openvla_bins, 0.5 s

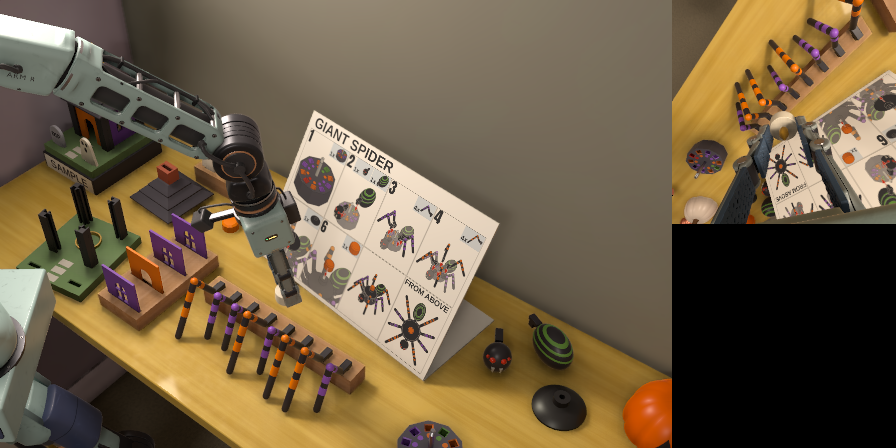R -76 91 1287, 18 67 72, -35 -64 69, 35. Base. Camera 1131, 0 -73 -68

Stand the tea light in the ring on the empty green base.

69 111 149 129 161 157 58 128 128 128
